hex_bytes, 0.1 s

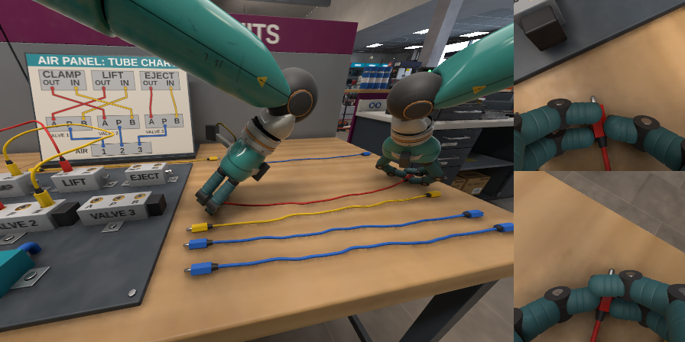R 373 200 378, 50 80 33, 69 -14 -71, 0, tips 0 -8 128, 12 0 127, -12 14 130. L -88 201 276, -58 81 6, 29 14 95, 4, tips 0 12 129, 12 -6 128, -12 -11 130. Base. Head 0 26. Camera 1059, 0 43 90, 100 0 0

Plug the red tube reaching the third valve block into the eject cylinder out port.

82B80A7B08177A77EDFFA8007E682180080F82080080F80C81F7FA7D27FD7ED806FFF80080D8138007F680F800800800800800800800800
